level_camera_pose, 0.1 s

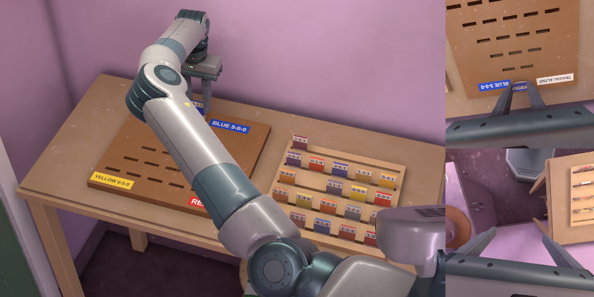R 644 1075 993, 0 100 0, -81 0 59, 128. L -107 1230 1331, 0 100 0, -94 0 33, 37. Base. Camera 1316, -2 72 69, 100 3 0
R661769498500600500419500559128 L473808583500600500406500533037 B500500500

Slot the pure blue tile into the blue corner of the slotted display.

L473809582500600500406500533028
